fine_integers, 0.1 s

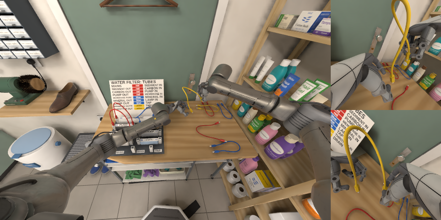R 739 -204 1078, -10 -6 -99, 96 25 -11, 1, tips 18 38 122, 20 62 123, 7 49 68, -11 47 60. L 707 -124 996, -8 -86 -51, -99 14 -8, 20, tips 16 -25 122, 17 -76 123, 7 -47 80, -11 -43 71. Base. Head 3 43. Camera 140 4 1534, 72 5 -69, 6 -100 0
73938,-20397,107757,-18884,-24588,1691,92,1759,3808,12239,1976,6177,12305,686,4864,6769,-1082,4672,6046,70680,-12445,99627,14399,-17260,9084,2007,1551,-2527,12235,1720,-7610,12345,692,-4697,8045,-1095,-4329,7104,0,0,0,609,7540

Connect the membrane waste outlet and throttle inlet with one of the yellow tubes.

73911,-20404,107786,-18882,-24586,1682,0,2059,6500,10931,2403,3684,10692,688,4816,6747,-1081,4679,6049,70395,-13726,100479,14385,-17240,9106,2019,1537,-2544,12235,1657,-7666,12350,621,-4716,8076,-1097,-4328,7113,-4,3,-1,605,7541
